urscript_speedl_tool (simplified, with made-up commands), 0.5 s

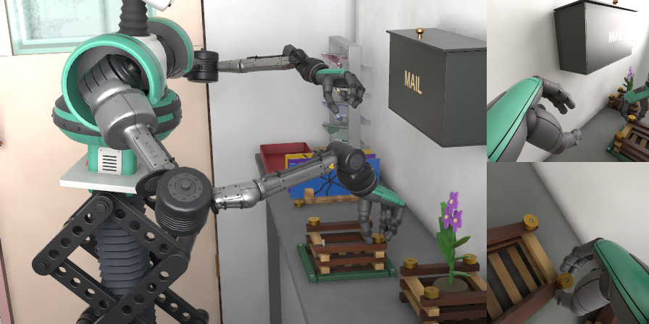R 256 557 1249, -1 100 -1, 84 1 55, 28, tips 15 26 124, 24 68 126, 7 69 125, -10 40 59, -21 40 53. L 237 350 1588, 6 71 -71, -83 43 36, 32, tips 15 -23 124, 24 -71 125, 6 -70 125, -10 -40 66, -21 -39 59. Base. Camera 641, -1 29 96, 100 4 0

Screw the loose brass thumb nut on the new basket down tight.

right: speedl(in_tool([-0.002, -0.001, -0.001, -0.01, 0.01, -1.32]), a=5)
right: rq_move(204)
right: set_thumb([0.000, 0.010, 0.000])
right: set_index([-0.001, -0.021, 0.000])
right: set_middle([0.000, -0.001, 0.000])
right: set_ring([0.000, 0.000, 0.013])
right: set_little([-0.001, -0.002, 0.011])
left: speedl(in_tool([0.000, 0.000, 0.000, 0.00, 0.00, 0.00]), a=5)
left: rq_move(170)
left: set_thumb([0.000, 0.000, 0.000])
left: set_index([0.000, 0.000, 0.000])
left: set_middle([0.000, 0.000, 0.000])
left: set_ring([0.000, 0.000, 0.000])
left: set_little([0.000, 0.000, 0.000])
set_base([0.000, 0.000, 0.000])
